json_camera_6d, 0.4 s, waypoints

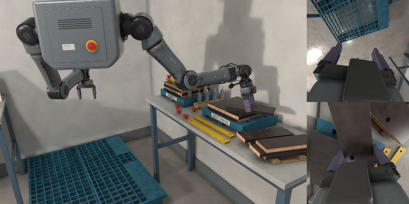R 543 28 1373, 26 95 19, -53 31 -79, 88. L -460 -33 1714, 5 94 34, 100 -3 -7, 94. Base. Camera 1501, -5 -94 -34
{"right": {"position": [0.543, 0.028, 1.373], "rotation": [0.806, -0.103, -0.583, -0.531, 0.308, -0.789], "gripper": 0.088}, "left": {"position": [-0.460, -0.033, 1.714], "rotation": [0.055, -0.339, 0.939, 0.997, -0.026, -0.068], "gripper": 0.094}, "base": [0.000, 0.000, 0.000]}

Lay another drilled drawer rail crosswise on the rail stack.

{"right": {"position": [0.524, 0.005, 1.438], "rotation": [0.622, -0.025, -0.783, -0.753, 0.253, -0.607], "gripper": 0.078}, "left": {"position": [-0.460, -0.033, 1.714], "rotation": [0.055, -0.339, 0.939, 0.997, -0.027, -0.068], "gripper": 0.094}, "base": [0.000, 0.000, 0.000]}
